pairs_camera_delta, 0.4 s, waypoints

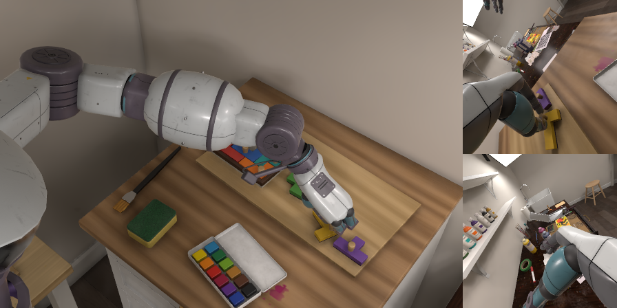R 470 311 791, 64 -9 76, 59 70 -41, 119, tips 21 -14 152, 30 130 154, 6 130 155. L 210 142 1258, 25 48 84, -67 -54 51, 2, tips 21 -41 154, 24 -73 156, 8 -54 93. Base. Camera 1082, -1 -67 -74

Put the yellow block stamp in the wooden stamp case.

R: position x=+0 y=+0 z=+0 | L: position x=+0 y=-2 z=-2 grip=-1 thumb thumb_x=+1 thumb_y=-11 thumb_z=-4 index index_x=+2 index_y=+9 index_z=-4 middle middle_x=+1 middle_y=+0 middle_z=-6 | base forward=+0 left=+0 turn_left=+0.0
